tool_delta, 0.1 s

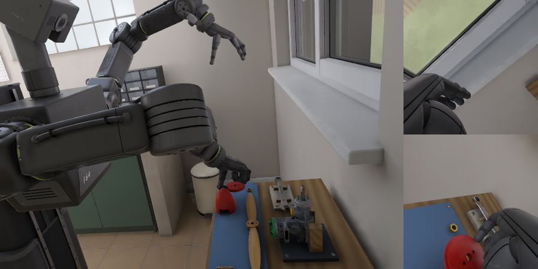R 36 403 697, 0 100 0, 94 0 34, 32, tips 13 9 92, 13 70 93, 5 38 53, -8 35 47, -18 35 43. L 73 62 903, 0 100 0, -100 0 5, 81, tips 13 10 103, 18 -89 104, 3 -90 105, -11 -90 102, -24 -88 86. Base. Camera 448, -5 31 95, 99 15 0

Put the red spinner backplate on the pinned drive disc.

R452511465499501504485t500508499i501492499m500500500r499501499l500500500 L500500500500500500500 B500500500
